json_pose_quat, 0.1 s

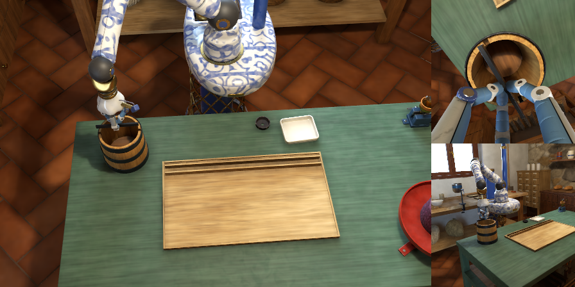R 349 -379 189, 5 0 -100, 54 -84 3, 1, tips 0 -7 145, 11 7 146, -6 2 145. Base. Camera 1263 -118 1442, -54 4 -84, 8 100 0
{"arm": {"position": [0.349, -0.379, 0.189], "rotation": [0.006, 0.959, 0.283, 0.024], "gripper": 0.001, "thumb": [0.000, -0.007, 0.145], "index": [0.011, 0.007, 0.146], "middle": [-0.006, 0.002, 0.145]}, "base": [0.000, 0.000, 0.000]}

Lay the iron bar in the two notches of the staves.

{"arm": {"position": [0.350, -0.378, 0.185], "rotation": [0.005, 0.961, 0.275, 0.020], "gripper": 0.017, "thumb": [0.000, 0.011, 0.134], "index": [-0.016, -0.009, 0.127], "middle": [0.018, -0.010, 0.126]}}
